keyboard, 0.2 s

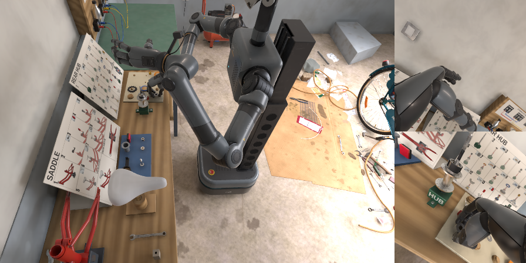R -180 924 967, 1 100 -6, -99 1 -12, 19, tips 17 27 123, 25 62 124, 6 63 125, -13 57 121. L -190 433 697, -45 16 88, 89 8 44, 96, tips 17 13 122, 29 -106 123, 6 -107 125, -18 -107 121. Base. Camera 1754, 5 79 61, 100 -7 0

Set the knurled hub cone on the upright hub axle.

R> r8 x15
